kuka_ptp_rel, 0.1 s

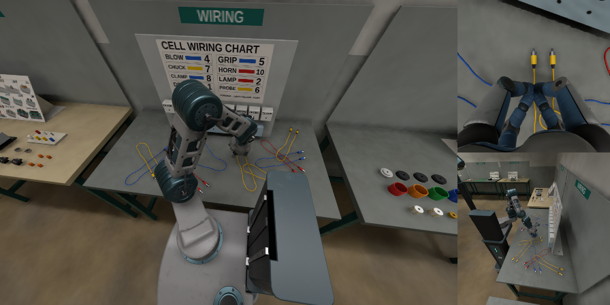R joints 56 83 20 125 -21 26 79, -36 -452 65, 11 -33 -94, -88 40 -25, 1, tips 0 -10 155, 10 0 155, 0 10 155, -10 0 155. Torso joints 590. Base. Head -83 52. Camera -51 88 736, 7 -62 -78, -99 -12 0

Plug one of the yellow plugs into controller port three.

PTP_REL {A1 0.30, A2 0.34, A3 0.78, A4 0.06, A5 -2.40, A6 -1.92, A7 -0.18}
GRIP(0.0)
SET_thumb({thumb_x 0.0, thumb_y -1.1, thumb_z 1.2})
SET_index({index_x 1.1, index_y 0.0, index_z 0.5})
SET_middle({middle_x 0.0, middle_y 1.0, middle_z 1.0})
SET_ring({ring_x -1.0, ring_y 0.0, ring_z 0.5})
